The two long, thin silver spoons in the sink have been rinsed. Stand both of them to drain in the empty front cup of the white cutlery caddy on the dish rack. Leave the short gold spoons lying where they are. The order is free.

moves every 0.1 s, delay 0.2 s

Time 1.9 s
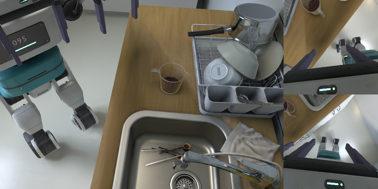C553 R433613372500600500422500438128e363572380 L481635432500600500422500438128e466585504

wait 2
L502499501499499500500
L504498504
L506498506498498500500
L508497508496496499500
L510496510495495499500e499510515
L512497513495495500500e499511516
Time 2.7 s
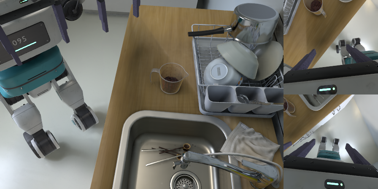C553 R433613372500600500422500438128e363572380 L483634435501600496424498435128e467588508

L514497514495495500500e500514517
L515498515494494500500e501518518
L516499516493494500500e502522519
L516500517492494501500e504525520
L516502516492494501500e505527518
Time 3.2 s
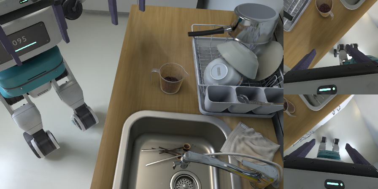C553 R433613372500600500422500438128e364573380 L491633442501599484432489428128e468597518

L516505515492494502500e506529516
L516507513492495502500e508531513
L516509510492496502500e511533509
L515510506493497503500e513533505
L515511501493498503500e516533500
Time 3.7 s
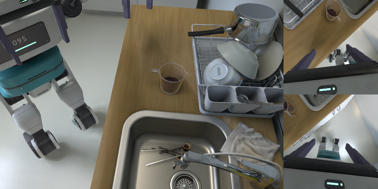C553 R433613372500600500422500438128e363572380 L499635449500595469439476424128e471611525

L514512496494499502500e517532496
L512511491494501502500e519531491
L510510487495502501500e521528486
L509508482497503500500e522524482
L508505478498504499500e522519477
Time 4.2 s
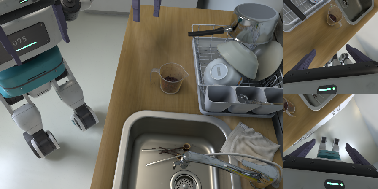C553 R433613372500600500422500438128e363573380 L507642447495590456441462429128e482633523

L506501474498504498500e522516474
Re500500500 L504497469498502499500e522510470
L501494461498498502500e521502465
Re500501500 L496489448498492508500e523496458
L490489443499486514500e519491458
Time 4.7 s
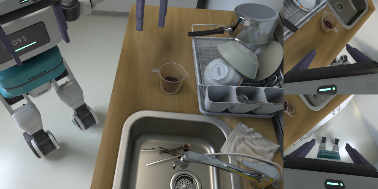C553 R433613373500600500422500438128e363572380 L510642431493588453439459432128e494640507

L487489447500482516500e514491463
L485489452501481516500e510489467
L484489456502481516500e507486469
L483490459502482514500e505487471
L483490463503483512500e503486473
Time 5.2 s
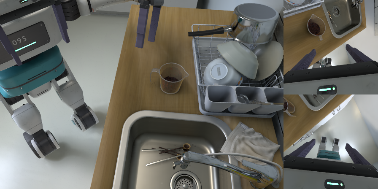C553 R433613372500600500422500438128e363572380 L502636403483586451477448417128e501633486

L483490466503484511500e501485475
L484491469503485510500e499484479
L485492473503486508500e498484481
L486493477503487507500e497484484
L487494480503488506500
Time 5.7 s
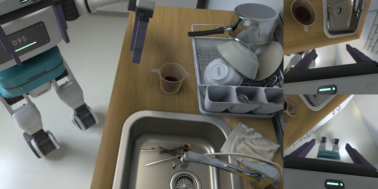C553 R433613372500600500422500438128e363572380 L493631384481586452513454412128e502624472

L490494483503489505500
L492495486502491504500
L493497489501493503500e497491494
L495498492501495502500
L497498495
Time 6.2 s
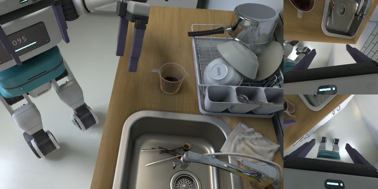C553 R433613372500600500422500438128e364573380 L487628376482587453534461414128e500618465

L499499498500499500500
hold
L499500500
hold
hold
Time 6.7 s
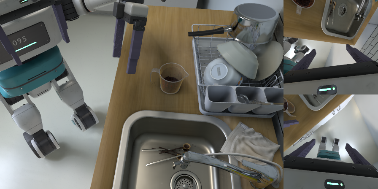C553 R433613372500600500422500438128e364573380 L486628374483587453536461415128e499617464

L503504497501500499460
L505509492502500498460
L509518485504501497460
L513525478506501495460
L517532471508501493460
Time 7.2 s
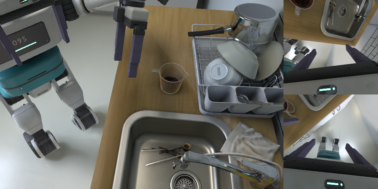C553 R433613372500600500422500438128e364573380 L489632371485589456535463414103e499618460

L520538466510501491460
L522541464510501491460
L523541463510500491473
L522541464509500491500
L521542465509501491500
